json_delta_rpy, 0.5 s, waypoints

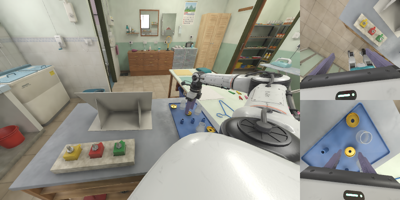R 252 -702 51, 0 0 -100, -10 -99 0, 68. L 426 112 391, 0 0 -100, 0 -100 0, 128. Base. Head -52 34. Camera 125 -69 536, 51 -65 -57, -78 -62 0

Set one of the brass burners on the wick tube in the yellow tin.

{"right": {"position": {"x": 1.0, "y": 0.6, "z": -26.2}, "rotation": {"roll": 0.0, "pitch": -0.1, "yaw": 0.0}}, "left": {"position": {"x": 0.1, "y": -0.1, "z": 0.0}}, "head": {"pan": 0.1, "tilt": 0.0}}
